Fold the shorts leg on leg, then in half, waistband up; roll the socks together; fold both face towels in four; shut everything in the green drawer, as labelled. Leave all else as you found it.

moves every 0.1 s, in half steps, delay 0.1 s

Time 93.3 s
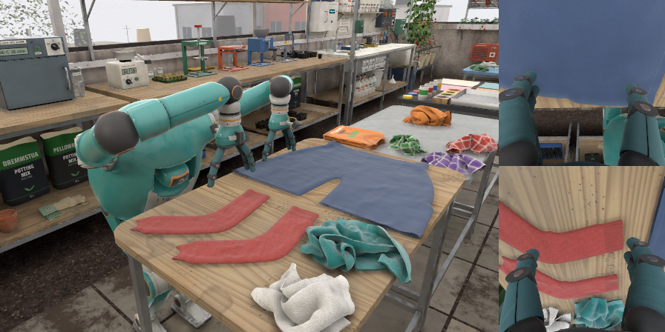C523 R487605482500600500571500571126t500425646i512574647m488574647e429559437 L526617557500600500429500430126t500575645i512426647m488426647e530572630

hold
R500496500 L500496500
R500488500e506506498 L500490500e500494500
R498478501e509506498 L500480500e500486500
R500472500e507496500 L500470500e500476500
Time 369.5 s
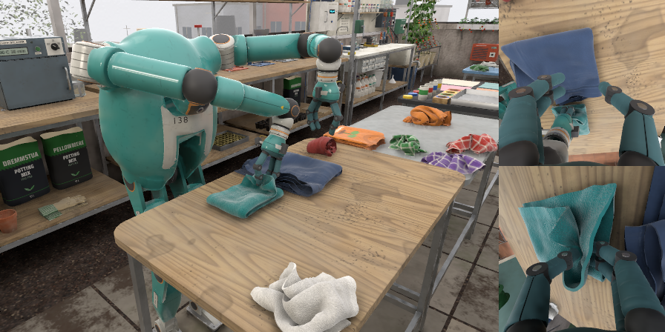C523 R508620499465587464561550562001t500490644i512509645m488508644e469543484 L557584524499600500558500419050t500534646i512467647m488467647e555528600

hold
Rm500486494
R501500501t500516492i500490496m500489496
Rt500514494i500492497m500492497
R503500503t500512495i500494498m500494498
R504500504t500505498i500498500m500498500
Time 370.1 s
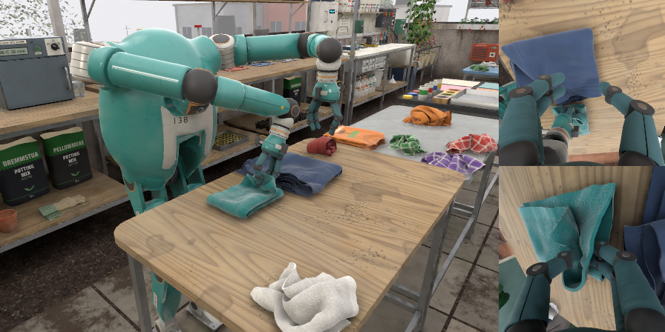C523 R509620499465587464561550562002t500490644i512509645m488508645e469543485 L557584524499600500558500419050t500534646i512467647m488467647e555528600

R506498506t500493500i500508501m500508501
R507498507t500493501i500506501m500507501
R511496511t500488501i500511501m500513501
R517492517t500494501i500505501m500507501
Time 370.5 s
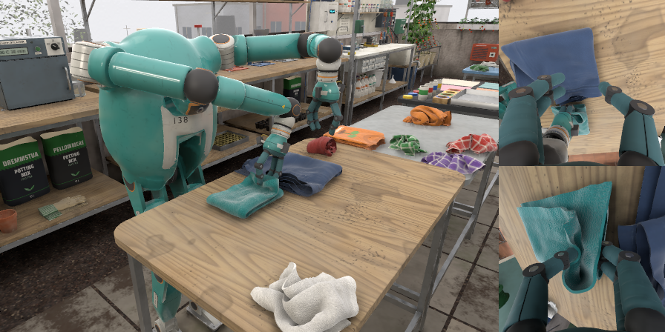C523 R511619501465587464561550562017t500482645i512516646m488516646e470544487 L557584524499600500558500419050t500534646i512467647m488467647e555528600

R525482526501500499500t500493500i500507500m500508500
R531470534503500497500t500499500i500501500m500501500
R527462527506500494500t500497500i500504500m500503500
R514456514510500490500m500502500
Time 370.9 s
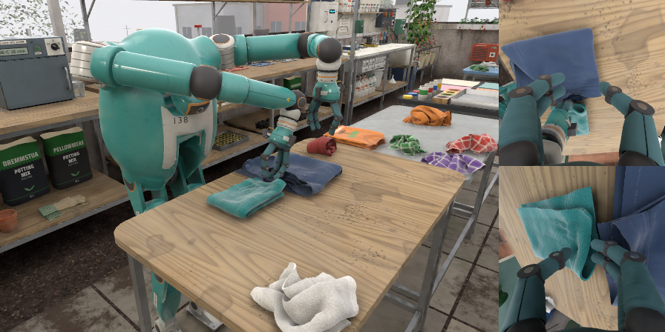C523 R516613507467588467562547563027t500477645i512521647m488522646e471541495 L557584524499600500558500419050t500534646i512467647m488467647e555528599

R504452501514500486500e492456443
R499450493516500485500
R493450487517500483500
R487456484519500485500
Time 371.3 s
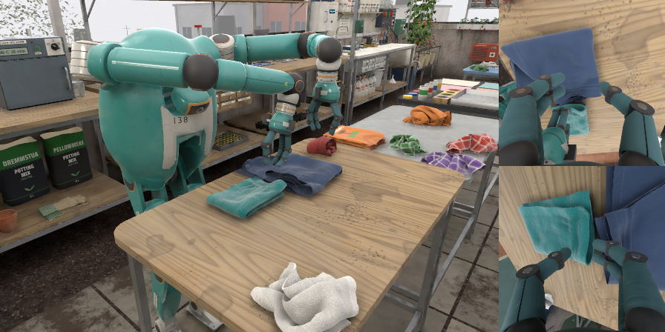C523 R517602506478595477567532568031t500475646i512524647m488524646e468533480 L557584524499600500558500419050t500534646i512467647m488467647e555528599

R483462477517500486500
R476468470514500486500
R474472467513500487500
R475478469510500490500
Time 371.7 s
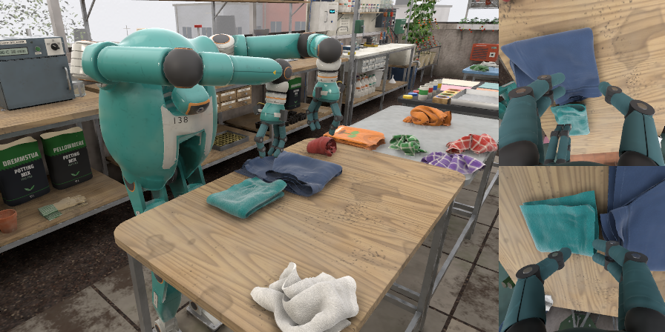C523 R512595501489599488569516571031t500475646i512524647m488524646e460529463 L557584524499600500558500419050t500534646i512467647m488467647e555528600

R478482471510500493500
R479484476509500494500e468488459
R486488483504500496500
hold
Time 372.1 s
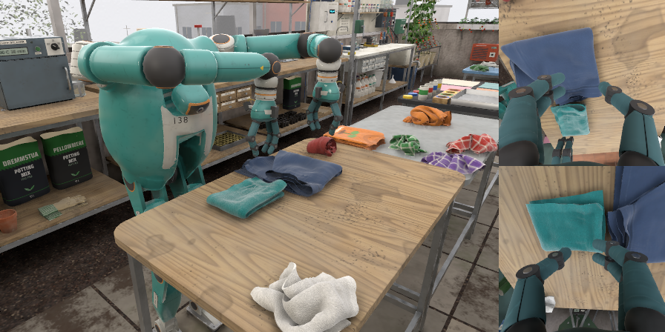C523 R508592496494600493570509571031t500475646i512524647m488524646e453526454 L557584524499600500558500419050t500534646i512467647m488467647e555528600

hold
R500500500
Rt500499500m500501500
R499502499i500501500
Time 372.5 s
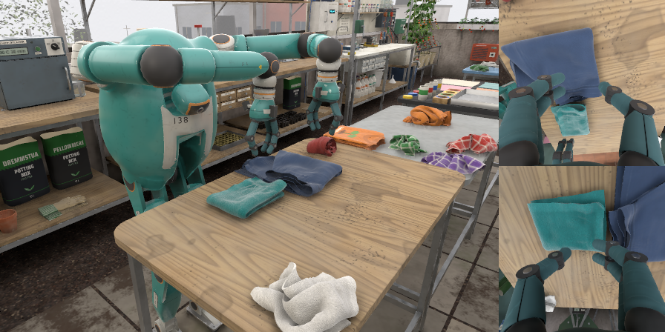C523 R508591496494600493570509571032t500475646i512524647m488524646e453526454 L557584524499600500558500419050t500534646i512467647m488467647e555528600

R497504497501500499500
R494508497t500498500i500503500m500502500
R493508496t500499500i500501500m500501500
R492510494t500497500i500503500m500503500
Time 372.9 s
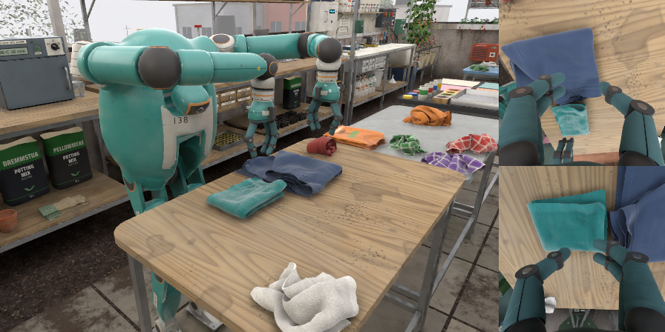C523 R507593495495600494570508571035t500473646i512526647m488525647e452527453 L557584524499600500558500419050t500534646i512467647m488467647e555528600

R492510494501500499500t500499500i500501500m500501500
R490512493t500495500i500505500m500505500
R489514491t500499500i500501500m500501500
R487516493501500499500t500494500i500506500m500506500
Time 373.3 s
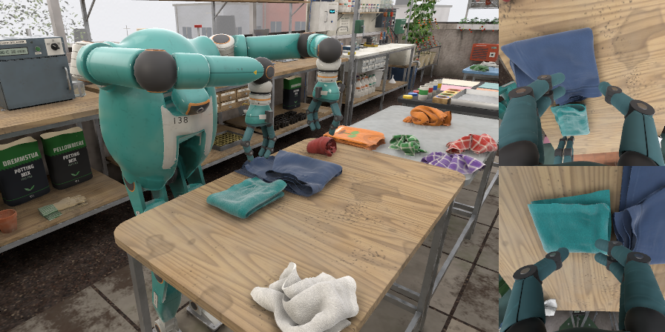C523 R505596493495600495570507571042t500470646i512529647m488529647e450529451 L557584524499600500558500419050t500534646i512467647m488467647e555528600

R487518493t500499500i500501500m500501500
R486522491504500499500t500492500i500508500m500508500
R486524491t500497500i500502500m500502500
R487524490501500499500t500492500i500508500m500508500
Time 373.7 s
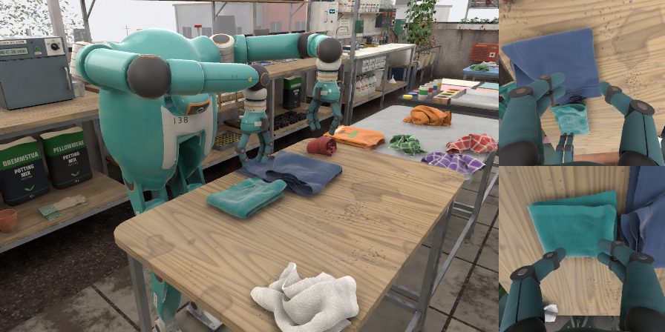C523 R502600492496600497570505571052t500465646i512534647m488534647e446532447 L557584524499600500558500419050t500534646i512467647m488467647e555528600

R487526490501500499500t500497500i500503500m500503500
R489528491503500497500t500492500i500509500m500509500
R489530491503500497500t500496500i500504500m500504500
R490528493503500497500t500492500i500508500m500508500
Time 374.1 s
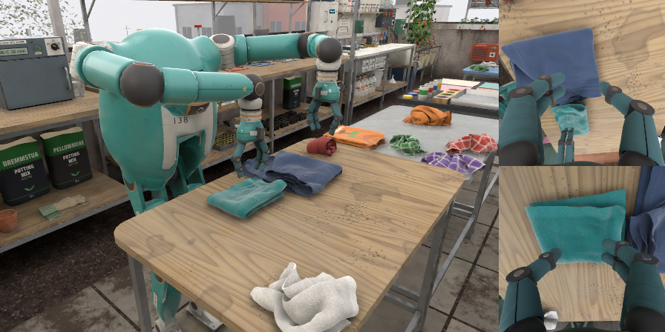C523 R499606490498600498570502571065t500458646i512540647m488540647e443536445 L557584524499600500558500419050t500534646i512467647m488467647e555528600

R493528496503500497500t500496500i500503500m500503500
R494528497t500492500i500509500m500509500
R496528496501500499500t500493500
R497526497
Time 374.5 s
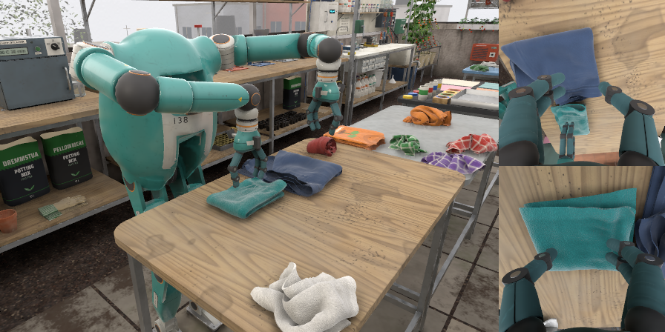C523 R498612489500600500570500571080t500451646i512548647m488547647e441540443 L557584524499600500558500419050t500534646i512467647m488467647e555528600

R499524499m500503500
R500524500
R499522499
R499518499
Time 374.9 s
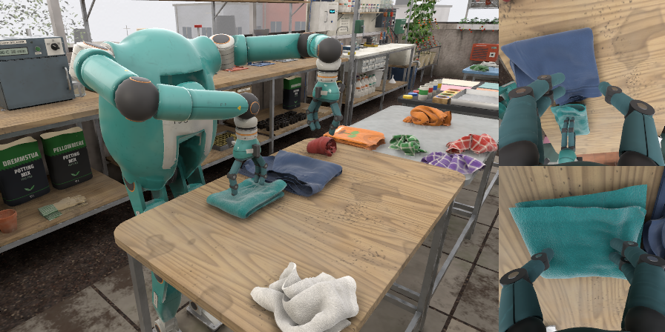C523 R497618489500600500570500571085t500448646i512550647m488550647e441543444 L557584524499600500558500419050t500534646i512467647m488467647e555528600

R501516499
R500514500
R500512500
R500510500e501498501
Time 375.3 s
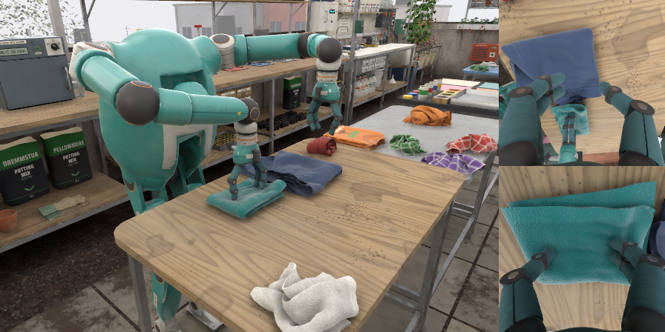C523 R497621488500600500570500571085t500448646i512550647m488550647e441545444 L557584524499600500558500419050t500534646i512467647m488467647e555528600

R500508500
R500506500
hold
hold
